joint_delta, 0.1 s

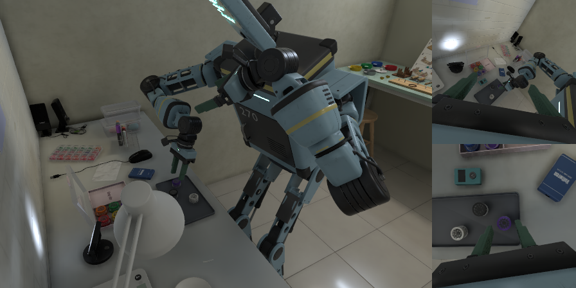R joints 92 48 -100 137 -140 85 93, 364 -175 57, 32 0 -95, 1 -100 1, 47. L joints 101 45 -33 127 -78 75 28, 400 93 480, 26 -81 -52, -86 -44 25, 110. Torso joints 423. Base. Camera 845 686 763, -53 -68 -50, -79 61 1

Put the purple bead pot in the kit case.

R480496491477475482495500 B500500500
